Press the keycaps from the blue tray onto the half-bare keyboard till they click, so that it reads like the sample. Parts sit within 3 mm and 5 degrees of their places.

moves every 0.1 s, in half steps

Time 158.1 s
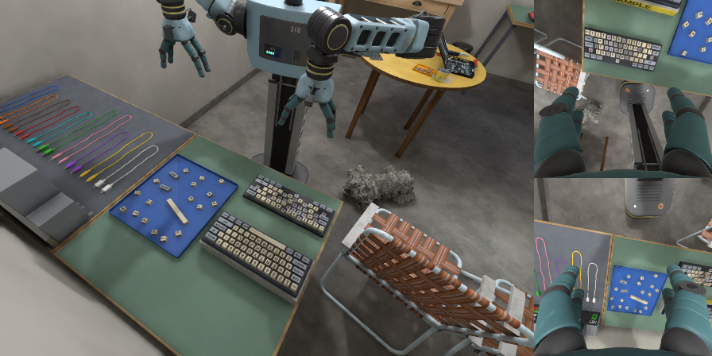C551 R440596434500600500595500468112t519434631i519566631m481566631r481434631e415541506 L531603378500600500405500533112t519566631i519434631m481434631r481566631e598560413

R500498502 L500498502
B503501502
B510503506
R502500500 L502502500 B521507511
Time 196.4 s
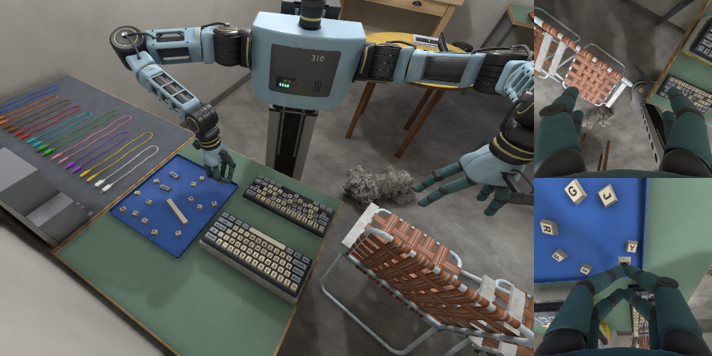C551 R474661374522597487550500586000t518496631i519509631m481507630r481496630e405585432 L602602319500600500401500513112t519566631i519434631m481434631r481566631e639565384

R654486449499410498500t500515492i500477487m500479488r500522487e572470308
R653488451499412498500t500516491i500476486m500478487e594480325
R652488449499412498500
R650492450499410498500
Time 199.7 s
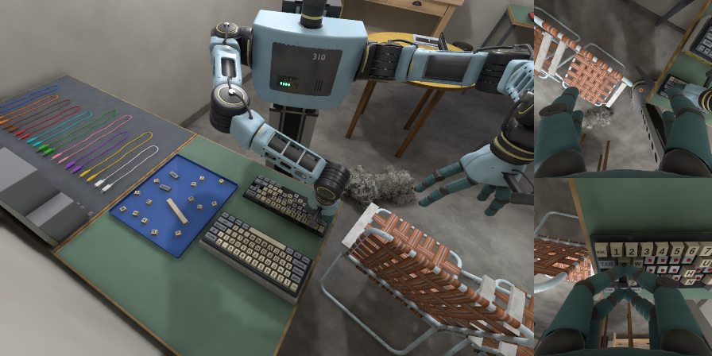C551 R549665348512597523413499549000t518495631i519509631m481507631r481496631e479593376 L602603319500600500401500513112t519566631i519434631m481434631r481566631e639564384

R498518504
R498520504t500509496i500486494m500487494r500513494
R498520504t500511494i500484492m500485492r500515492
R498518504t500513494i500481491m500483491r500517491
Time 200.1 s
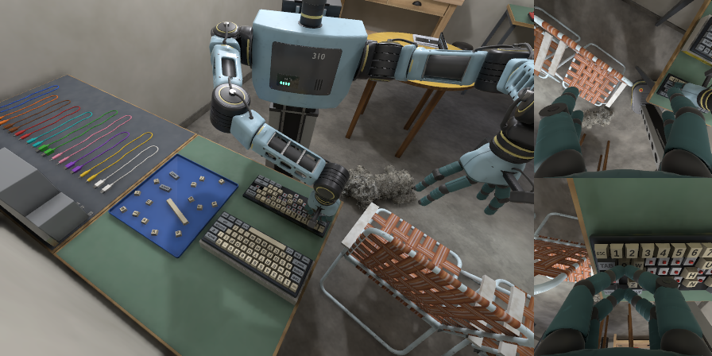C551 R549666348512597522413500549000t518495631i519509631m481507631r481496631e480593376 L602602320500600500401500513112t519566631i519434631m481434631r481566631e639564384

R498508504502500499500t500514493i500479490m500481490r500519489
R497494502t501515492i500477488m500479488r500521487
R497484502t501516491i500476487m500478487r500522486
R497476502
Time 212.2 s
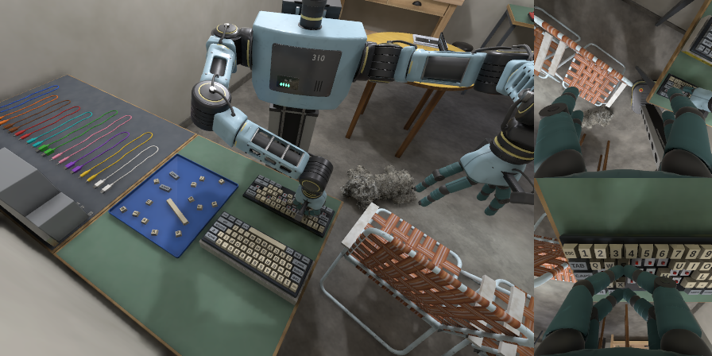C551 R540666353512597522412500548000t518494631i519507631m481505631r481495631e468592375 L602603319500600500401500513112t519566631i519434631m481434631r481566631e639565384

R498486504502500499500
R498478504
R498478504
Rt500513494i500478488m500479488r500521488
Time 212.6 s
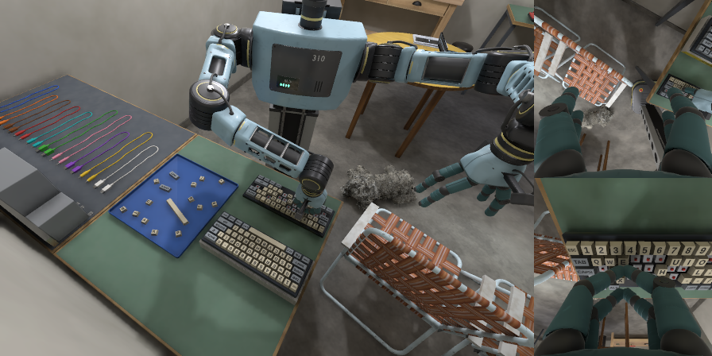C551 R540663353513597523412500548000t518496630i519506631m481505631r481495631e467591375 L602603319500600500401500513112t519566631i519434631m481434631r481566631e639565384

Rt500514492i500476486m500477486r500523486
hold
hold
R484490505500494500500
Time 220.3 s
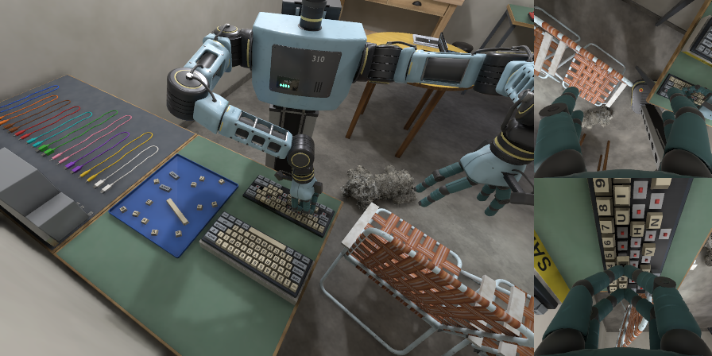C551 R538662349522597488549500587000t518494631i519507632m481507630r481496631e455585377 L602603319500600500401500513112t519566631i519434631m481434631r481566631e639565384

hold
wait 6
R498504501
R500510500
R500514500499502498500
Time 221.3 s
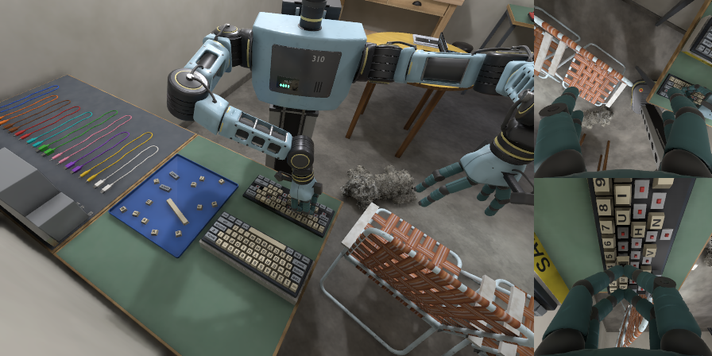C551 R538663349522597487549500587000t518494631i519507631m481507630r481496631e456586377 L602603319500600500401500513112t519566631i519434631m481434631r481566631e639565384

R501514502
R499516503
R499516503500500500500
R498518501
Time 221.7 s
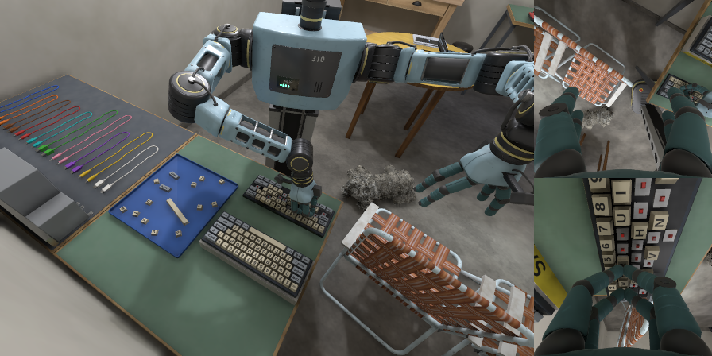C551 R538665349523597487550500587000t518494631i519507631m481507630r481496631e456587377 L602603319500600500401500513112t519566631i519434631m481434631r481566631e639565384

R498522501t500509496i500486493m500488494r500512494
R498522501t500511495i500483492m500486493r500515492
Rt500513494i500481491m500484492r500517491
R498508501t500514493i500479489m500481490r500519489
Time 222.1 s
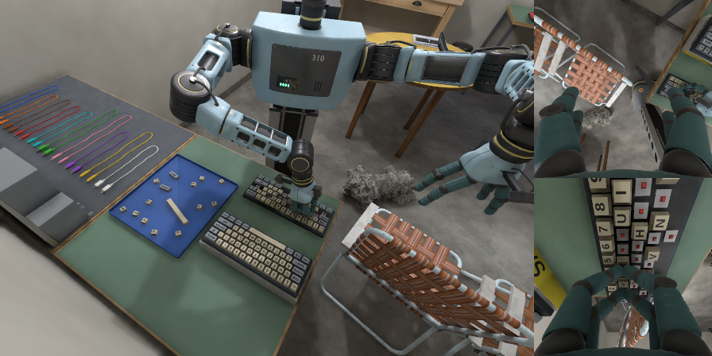C551 R538666349522597487550500587000t518494631i519507631m481507630r481496631e457588377 L602602320500600500401500513112t519566631i519434631m481434631r481566631e639565384

R497496502t500515492i500477487m500479488r500521487
R497486502t500516491i500476486m500478487r500522486
R498478504
R498476504t500516492
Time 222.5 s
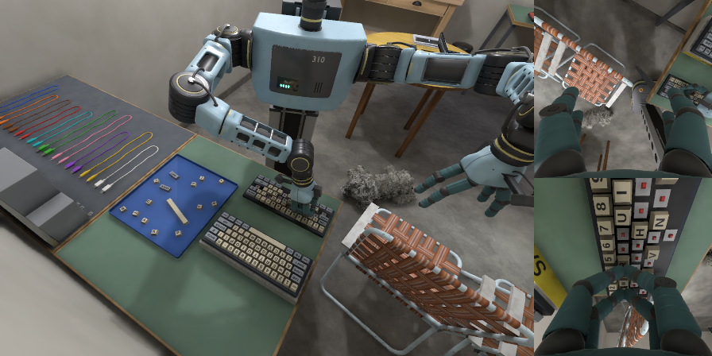C551 R538664348522597487550500587000t518496629i519506631m481507630r481496630e456587377 L602603319500600501401500513112t519566631i519434631m481434631r481566631e639565384

hold
Rt500513493m500479488
hold
hold
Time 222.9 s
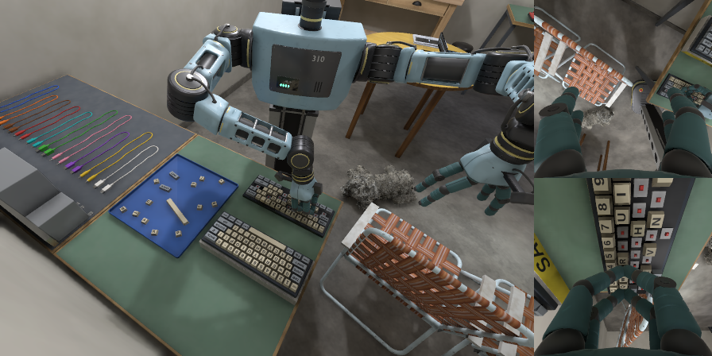C551 R538663349522597487550500587000t518496630i519506631m481507630r481496630e455586377 L602603319500600500401500513112t519566631i519434631m481434631r481566631e639565384

R485488507500504500500i500477487r500521487
R467476511500512500500t500508496i500484491m500485492r500514491
R429468518500522500500t500497500i500498498m500499498r500500498
R392468522500530500500t500489501i500508500m500508500r500489500e410468537
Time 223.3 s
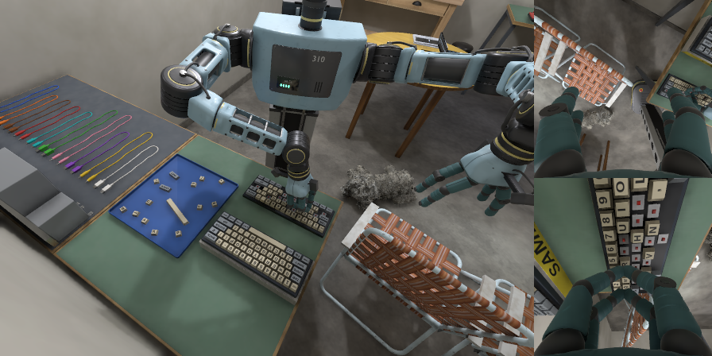C551 R533659350522597486555500583000t518495630i519506630m481507630r481495630e450584378 L602603319500600500401500513112t519566631i519434631m481434631r481566631e639565384

R357472527500538500500t500489501i500510501m500509501r500489501e381470559
R335476526500544500500e369476581
R324482524501546502500i500505501e369484600
R321488521501548502500e380490614
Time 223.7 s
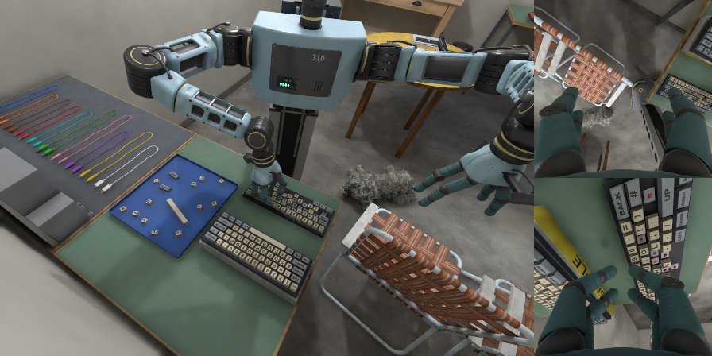C551 R505655354518596480574500567015t518484631i519515631m481515631r481485631e428579392 L602603319500600500401500513112t519566631i519434631m481434631r481566631e639564384

R319492515501548502500t500501500
R318496509503548501500i500499500m500499500r500501500
R318500502503548501500r500501500
R316502496501548502500
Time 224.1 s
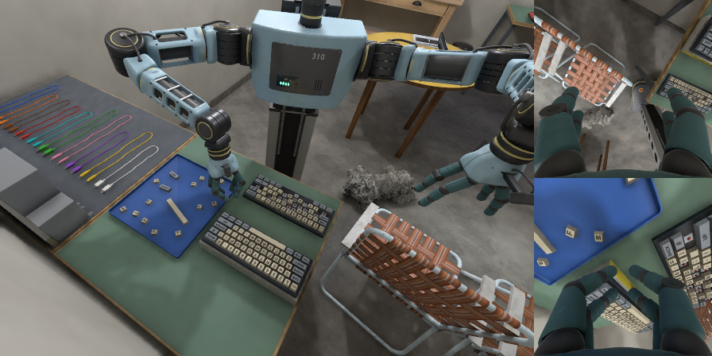C551 R474654355512596476590499543014t518485631i519515631m481515631r481485631e410580415 L602603319500600500401500513112t519566631i519434631m481434631r481566631e639564384

R318504490501548502500
R316508484502548503500
R318512478502548503500
R318514471499548503500
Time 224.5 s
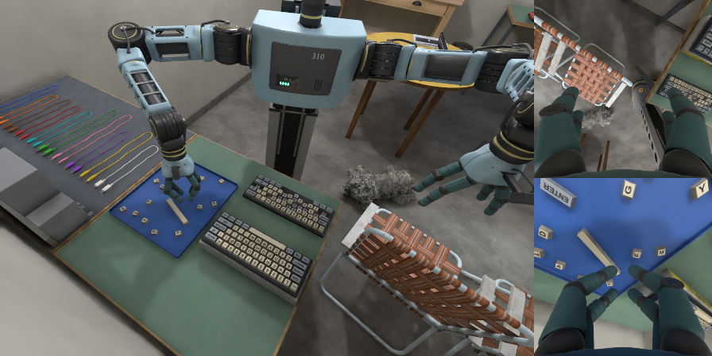C551 R442655352505597475599499515013t518485631i519515631m481514631r481486631e405583432 L602603320500600500401500513112t519566631i519434631m481434631r481566631e639564384

R319520466499548503500
R327526463499548503500
R358530468499540503500
R395530475499532503500e504498469 Le497500499
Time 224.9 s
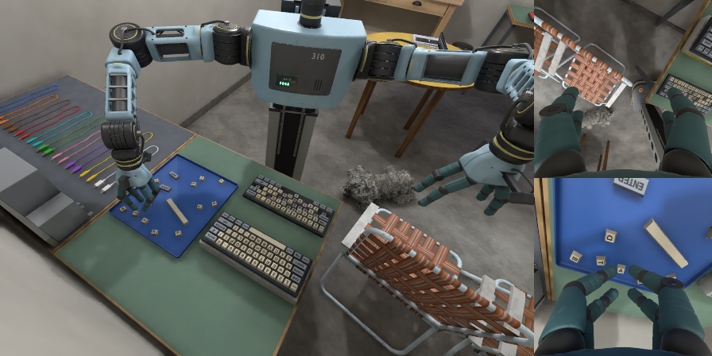C551 R412659346498597475599499488013t518485631i519515631m481514631r481486631e405584433 L602603319500600500401500513112t519566631i519434631m481434631r481566631e639564384

R438524487499520503500
R467516492
R487514494499504503500
R497514495
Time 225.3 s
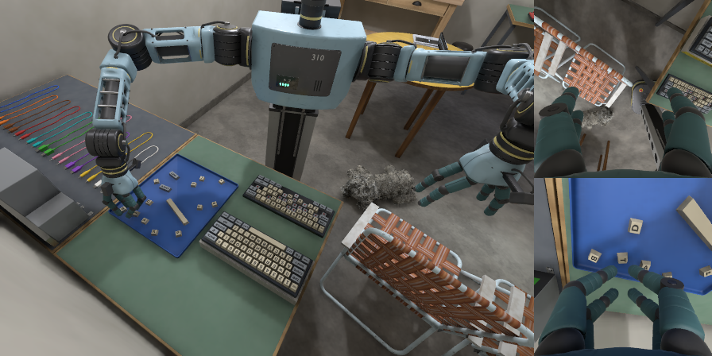C551 R403663344495597475598499479013t518485631i519515631m481514631r481486631e405584430 L602602319500600500401500513112t519566631i519434631m481434631r481566631e639564384

R499512494
R500510496
hold
hold
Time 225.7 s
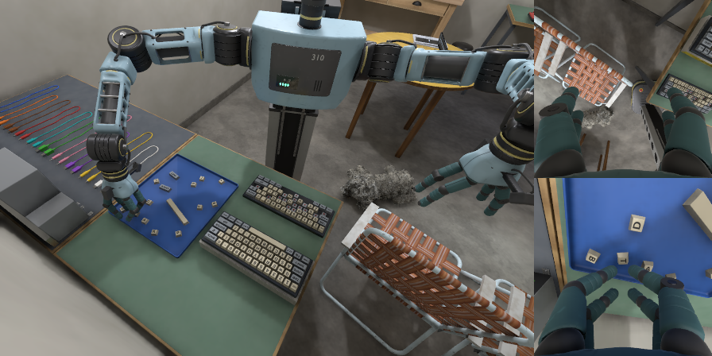C551 R403666342495597475598500479013t518485631i519515631m481514631r481486631e406584428 L602603319500600500401500513112t519566631i519434631m481434631r481566631e639564384

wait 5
R504498502
hold
hold
hold
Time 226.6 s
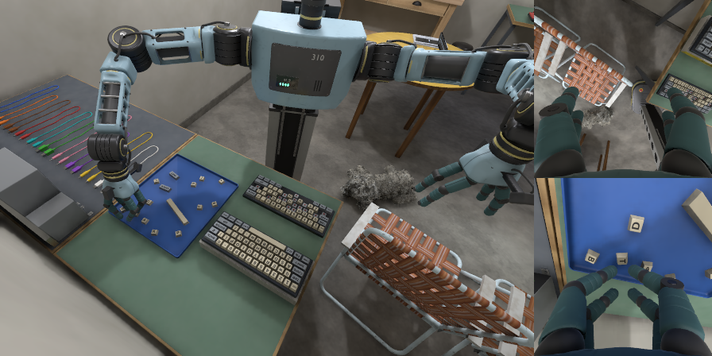C551 R403666342495597475598500479013t518485631i519515631m481514631r481486631e406584428 L602603319500600500401500513112t519566631i519434631m481434631r481566631e639564384

R500508500500496500500
R500516500500492500500
R501518502500492500500
R503514501t500505500i500495500m500495500r500505500
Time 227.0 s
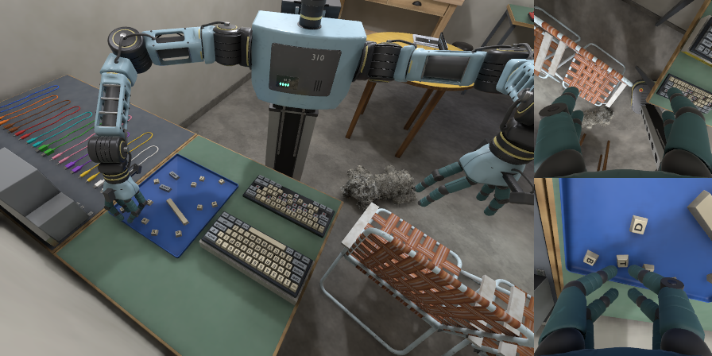C551 R403667342495597475598500482013t518485631i519515631m481514631r481486631e406584427 L602603319500600500401500513112t519566631i519434631m481434631r481566631e639564384

R503508501
R501504502t500505500i500494500r500505500
Rt500505500i500494500m500495500r500505500
Rt500505500i500494500m500495500r500505500
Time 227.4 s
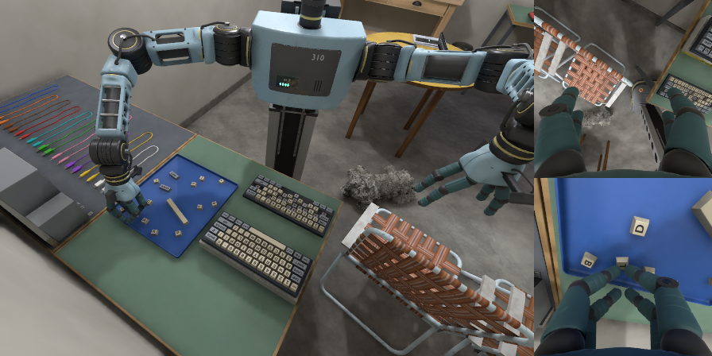C551 R403669342496597475599500483002t518491631i519509631m481509631r481491631e406585426 L602603319500600500401500513112t519566631i519434631m481434631r481566631e639564384

Rt500505500r500505500
Rt500502499i500496498m500497498r500504498
Rt500508496i500487493m500488494r500512494
Rt500514493i500478488m500480489r500520489
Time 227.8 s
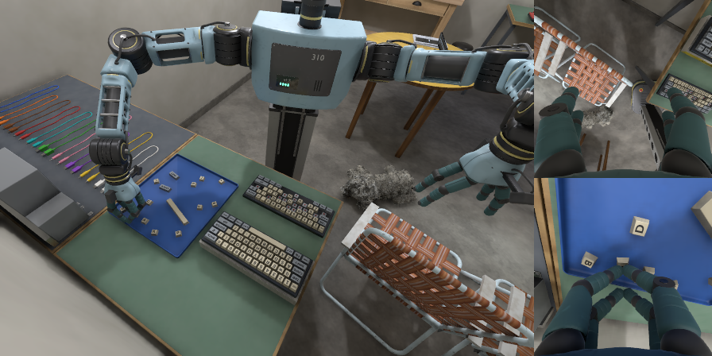C551 R403669342496597475599500483000t518493631i519506631m481507631r481494631e406585426 L602603319500600500401500513112t519566631i519434631m481434631r481566631e639564384

R501496502t500516492i500476487m500477488r500522488
R504490502500498500500t500514493i500479489m500481490r500518490
R513480506498488501500t501509496i500486493m500489495r500511495
R530472510498472501500i500486493m500490495
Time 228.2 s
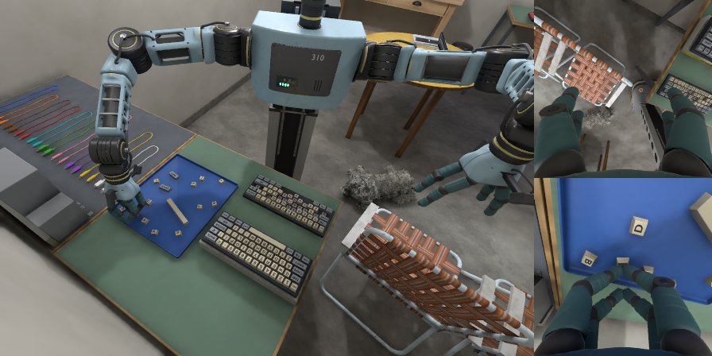C551 R404668342496597475599500485000t518494631i519507632m481505630r481495631e406584427 L602603319500600500401500513112t519566631i519434631m481434631r481566631e639564384

R558472521500446500500r500511495
R585476527500422500500t500508497i500486494
R609482536502402499500t500509496i500485493m500488494r500512494
R623484539500388500500t500510496i500483492m500486493r500515493
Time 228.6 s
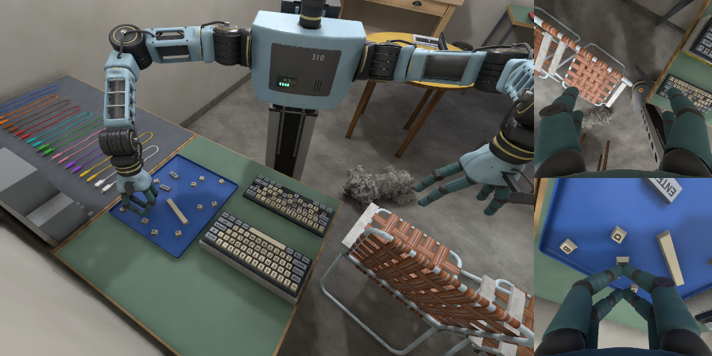C551 R417663346506597475596501527000t519494631i519506632m481506631r481494631e405584432 L602602319500600500401500513112t519566631i519434631m481434631r481566631e639564384

R629486542502380499500t500512494i500481489m500483491r500517491
R631486541501378497500t500513493i500479488m500481490r500519490e502494480
R633488540501378497500t500515492i500477486m500479488r500521488e504492465
R632488539501378497500t500516491i500474484m500477486r500523486e509490450
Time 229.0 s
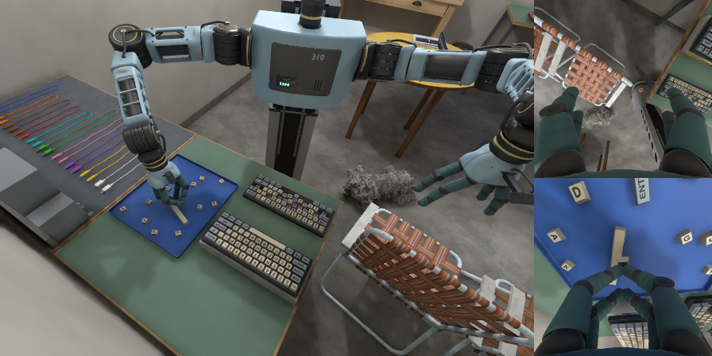C551 R441661353521597486554501584000t519494631i519506632m481505631r481495631e405584430 L602602319500600500401500513112t519566631i519434631m481434631r481566631e639564384

R629490538502376499500e518490437
R627490535502376499500e523492423
R625492531502376499500e535490408
R621492529501378497500e543490403
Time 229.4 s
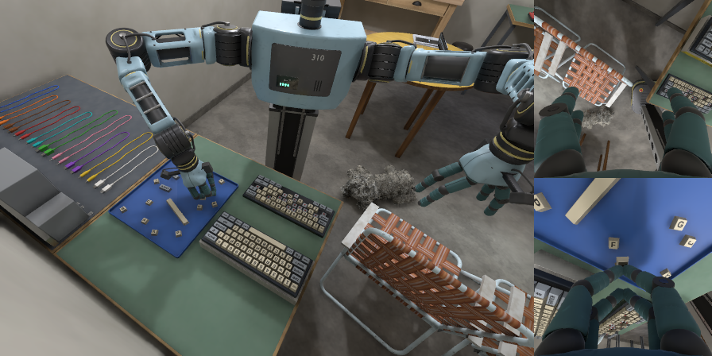C551 R463660360525597505481500598000t519494631i519506632m481505630r481495631e409582417 L602603319500600500401500513112t519566631i519434631m481434631r481566631e639564384

R618492524501380497500
R615492519501380497500
R613494512500380500500
R613494508500378500500
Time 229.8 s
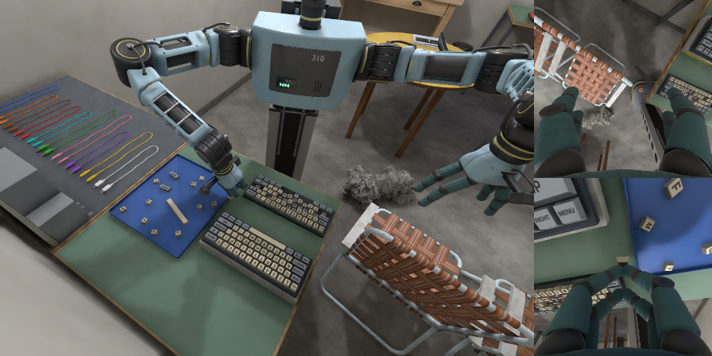C551 R484659363515597521419499559000t519494631i519506632m481505630r481495631e420581399 L602603319500600500401500513112t519566631i519434631m481434631r481566631e639564384

R612496502499378498500e607498403
R608496497501380497500
R608498488499380498500
R607498483499380498500
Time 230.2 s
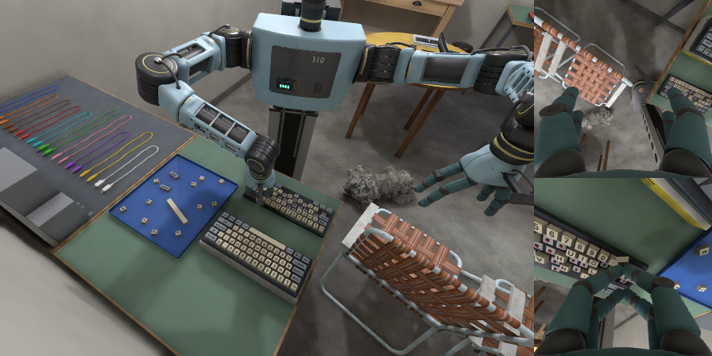C551 R503658362496596526401499488000t519494631i519506632m481505630r481495631e441581383 L602603319500600500401500513112t519566631i519434631m481434631r481566631e639565384

R608502478499380498500
R605502473499384498500
R589506476499402498500
R566506481499424498500
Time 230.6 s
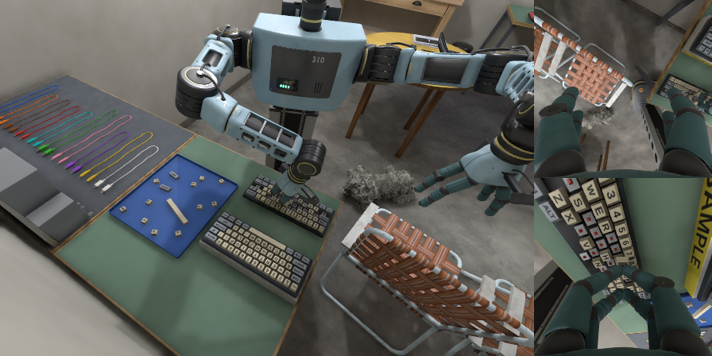C551 R521659358480596518433500426000t519494631i519506632m481505630r481495631e464583375 L602603319500600500401500513112t519566631i519434631m481434631r481566631e639565384

R539506488499452498500
R517508494499474498500
R505510497t500514493i500478487m500481489r500519489
R499512498t500509496i500484492m500487494r500513494
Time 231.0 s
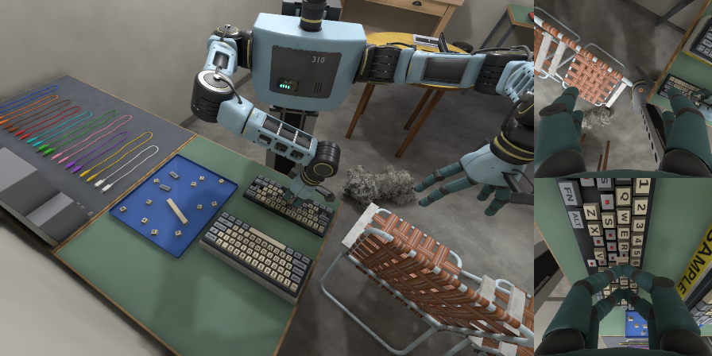C551 R527660356477596514451500413000t519494631i519506632m481505630r481495631e471585375 L602603319500600500401500513112t519566631i519434631m481434631r481566631e639565384

R498512501t500508497i500487494m500490495r500510495
R499510503
Rm500489495r500511495
hold
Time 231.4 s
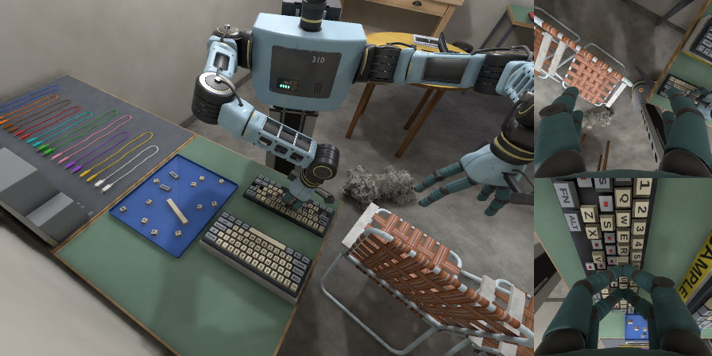C551 R527662355477596513451500413000t519494631i519506632m481506631r481494631e471586375 L602603319500600500401500513112t519566631i519434631m481434631r481566631e639565384

R497500502
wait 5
R497500502
hold
hold
R498498504
hold
hold
R497504502500498500500
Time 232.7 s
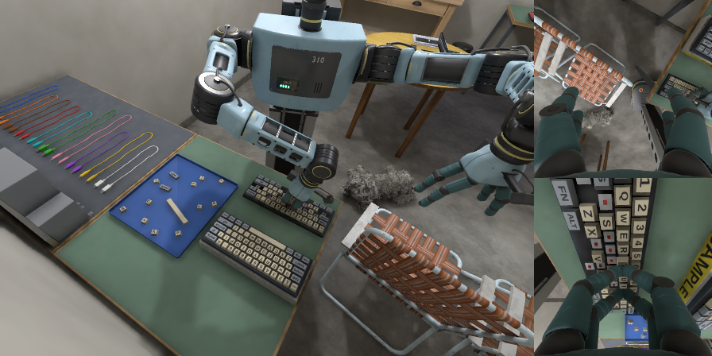C551 R526662356477596513451500413000t519494631i519506632m481506631r481494631e470586375 L602603319500600500401500513112t519566631i519434631m481434631r481566631e639565384

R495508503
R495512503
R497514502499498498500
R497516502
